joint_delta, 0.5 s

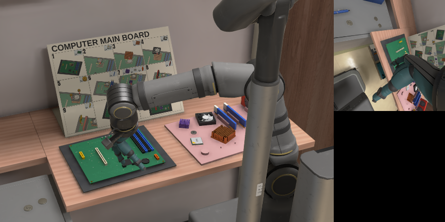R joints -73 8 -4 96 -20 79 53, 225 324 1023, -29 -36 -89, 90 21 -38, 61, tips 13 -11 103, 13 89 104, 5 37 62. Torso joints 501. Base. Camera -779 674 1831, 78 -34 -52, -40 -92 1

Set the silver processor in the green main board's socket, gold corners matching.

R836518596537668441030499t500500500i501500500m500500501 B500500500
